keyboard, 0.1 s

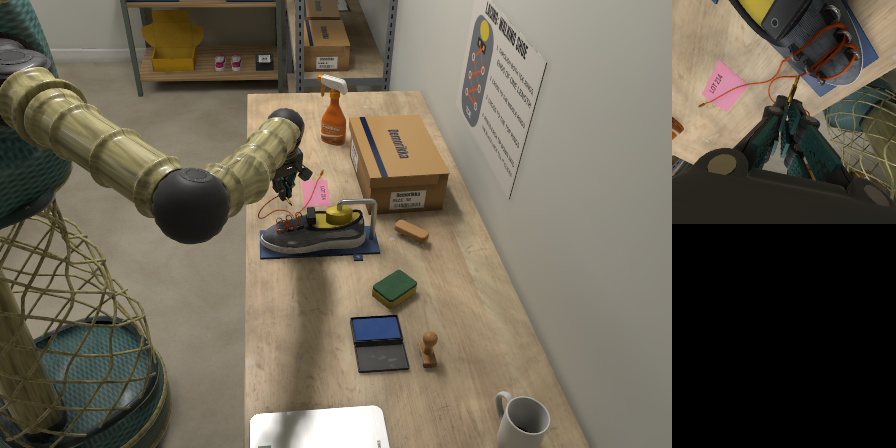R -106 901 1242, -7 95 29, -83 11 -54, 4. Base. Camera 1032, 2 63 77, 100 -4 0

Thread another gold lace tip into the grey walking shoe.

> d5 f2 s12 i3 e3 l3 x2
